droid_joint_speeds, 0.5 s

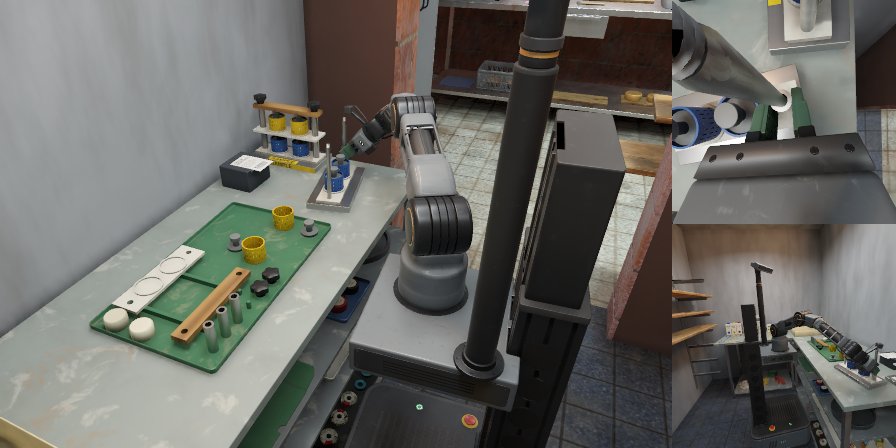R joints 66 63 55 55 55 -97, 441 -557 887, 73 1 -68, 1 -100 0, 20. Torso joints 466. Base. Camera -45 834 1575, 30 -78 -55, -94 -34 -2

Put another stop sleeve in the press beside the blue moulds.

[0.00, -0.04, 0.01, -0.02, 0.02, 0.03, 0.63, 0.000, 0.000, 0.000, 0.000]
